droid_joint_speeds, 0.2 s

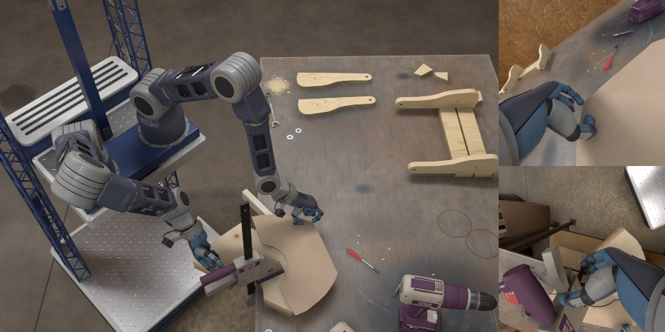R joints 26 52 47 137 35 -52 133, 671 -56 108, 98 8 -20, -20 -2 -98, 42, tips 13 2 104, 13 77 105, 5 37 62, -9 34 56. L joints 14 49 7 118 44 -33 7, 712 256 38, 26 -14 -96, -50 -86 -1, 15, tips 14 -20 91, 15 -58 93, 6 -38 53, -8 -36 47. Torso joints 651. Camera 1279 -451 1460, -47 41 -79, 69 72 -4

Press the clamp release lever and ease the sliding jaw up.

[-0.02, 0.41, -0.12, -0.07, -0.71, -0.58, 0.21, 0.48, 0.000, 0.000, 0.000, 0.000, 0.000, 0.000, 0.000, 0.000, 0.000, 0.000, 0.000, 0.000, 0.00, 0.00, 0.00, 0.00, 0.00, 0.00, 0.00, 1.00, 0.000, 0.000, 0.000, 0.000, 0.000, 0.000, 0.000, 0.000, 0.000, 0.000, 0.000, 0.000, 0.000]
